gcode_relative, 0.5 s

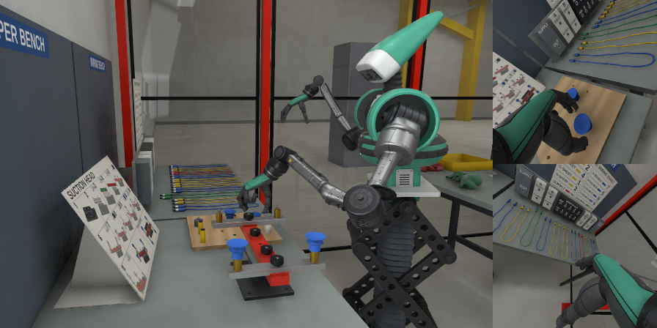R 377 -480 304, 0 0 -100, 100 0 0, 96, tips 15 -12 123, 21 106 124, 4 106 125, -13 107 122, -28 104 102. L 469 146 54, 0 1 -100, -99 11 0, 56, tips 15 -11 124, 23 -82 125, 6 -82 125, -10 -40 66, -21 -39 60. Base. Camera 279 1348 463, 18 -96 -20, -98 -18 1

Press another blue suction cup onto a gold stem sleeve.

T2 G91 G1 X0.1 Y-0.1 Z-13.3 A0.0 B0.0 C0.0 S55.9
